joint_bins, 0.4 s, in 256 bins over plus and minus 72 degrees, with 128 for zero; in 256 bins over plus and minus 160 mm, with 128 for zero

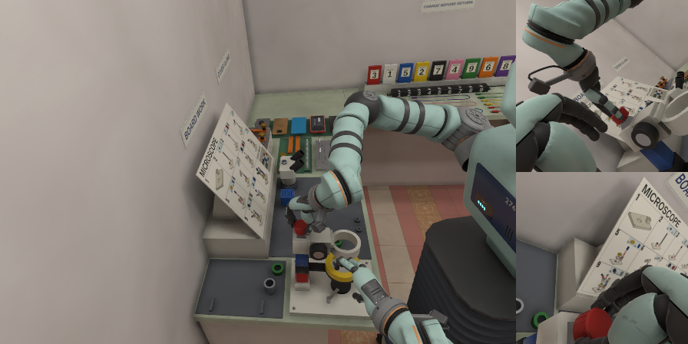R joints 118 31 -88 80 124 -127 161, 562 -35 1071, 2 -1 -100, 68 -73 2, 29, tips 14 18 104, 18 59 106, 4 61 105. L joints 41 62 -16 118 115 -48 -12, 487 127 1071, 27 -58 -77, -31 70 -64, 54, tips 12 -6 105, 17 -73 105, 3 -73 105. Torso joints 223. Base. Camera 623 505 1681, 3 -79 -62, -99 5 -12

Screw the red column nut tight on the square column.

100 145 164 155 83 154 49 111 127 124 128 128 132 128 128 131 128 128 128 128 128 128 128 128 171 128 128 128 128 128 128 128 128 128 127 128 128 128
